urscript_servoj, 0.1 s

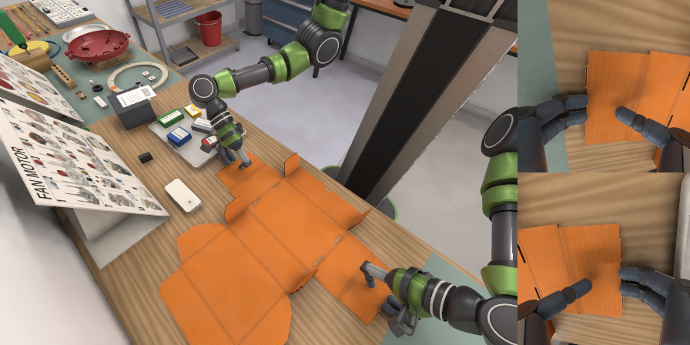R joints 18 8 78 51 -102 76, 489 -235 805, 0 22 -98, 0 -98 -22, 33, tips 0 -23 129, 12 27 131, -12 27 131. L joints 19 8 78 50 -102 75, 487 246 805, 0 -22 -98, 1 -98 22, 33, tips 0 23 128, 12 -27 130, -12 -27 130. Torso joints 693. Base. Camera 751 143 1391, -41 -43 -80, -74 68 1
servoj([0.3144, 0.1403, 1.3629, 0.8847, -1.7759, 1.3187]) # right
rq_move(189) # right
set_thumb([0.000, -0.023, 0.129]) # right
set_index([0.012, 0.027, 0.131]) # right
set_middle([-0.012, 0.027, 0.131]) # right
servoj([0.3397, 0.1418, 1.3599, 0.8805, -1.7878, 1.3062]) # left
rq_move(189) # left
set_thumb([0.000, 0.023, 0.128]) # left
set_index([0.012, -0.027, 0.130]) # left
set_middle([-0.012, -0.027, 0.130]) # left
set_torso([0.693])
set_base([0.000, 0.000, 0.0000])

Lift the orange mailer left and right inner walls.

servoj([0.3881, 0.1880, 1.2366, 1.0477, -1.8470, 1.2565]) # right
set_thumb([0.000, -0.025, 0.130]) # right
set_index([0.012, 0.025, 0.131]) # right
set_middle([-0.012, 0.024, 0.131]) # right
servoj([0.4138, 0.1922, 1.2299, 1.0412, -1.8616, 1.2469]) # left
rq_move(188) # left
set_thumb([0.000, 0.026, 0.129]) # left
set_index([0.012, -0.025, 0.130]) # left
set_middle([-0.012, -0.025, 0.130]) # left
set_base([0.000, 0.000, 0.0001])
